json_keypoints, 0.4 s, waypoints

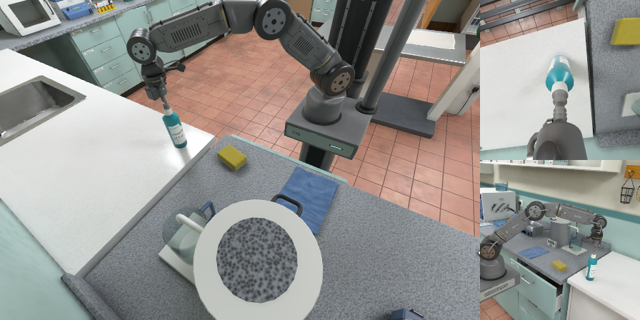R 486 -415 1086, 0 0 -100, -1 100 0, 0. Base. Camera 845 151 1505, -52 -40 -76, -55 83 -7
{"arm": {"points": [486.2, -415.1, 1205.6, 486.0, -425.2, 1085.6, 485.8, -405.2, 1085.6]}, "base": [0.0, 0.0, 0.000]}

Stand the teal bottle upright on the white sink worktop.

{"arm": {"points": [486.0, -414.8, 1201.6, 486.0, -424.9, 1081.6, 485.9, -404.9, 1081.6]}, "base": [0.0, -0.2, 0.000]}
